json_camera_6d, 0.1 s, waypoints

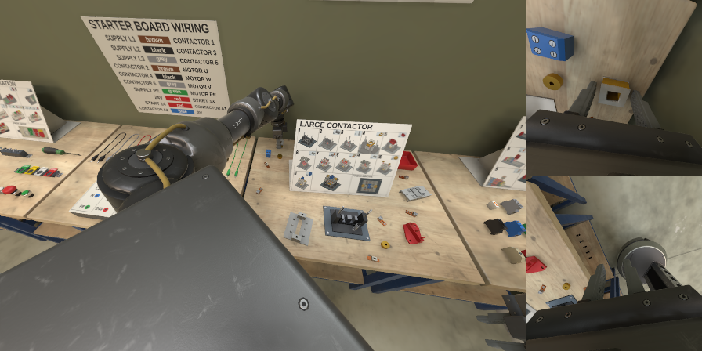R 488 334 375, 0 62 78, -26 75 -60, 30. L 88 -179 949, 15 62 77, 11 -78 61, 58. Base. Head 51 51. Camera 651, 0 -62 -78
{"right": {"position": [0.488, 0.334, 0.375], "rotation": [0.966, 0.204, -0.158, -0.258, 0.754, -0.604], "gripper": 0.030}, "left": {"position": [0.088, -0.179, 0.949], "rotation": [-0.983, 0.010, 0.183, 0.106, -0.782, 0.615], "gripper": 0.058}, "base": [0.000, 0.000, 0.000], "head": [0.890, 0.897]}

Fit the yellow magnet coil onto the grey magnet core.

{"right": {"position": [0.488, 0.334, 0.375], "rotation": [0.966, 0.204, -0.158, -0.258, 0.754, -0.604], "gripper": 0.030}, "left": {"position": [0.088, -0.179, 0.948], "rotation": [-0.984, 0.011, 0.177, 0.103, -0.776, 0.622], "gripper": 0.038}, "base": [0.000, 0.000, 0.000], "head": [0.878, 0.900]}
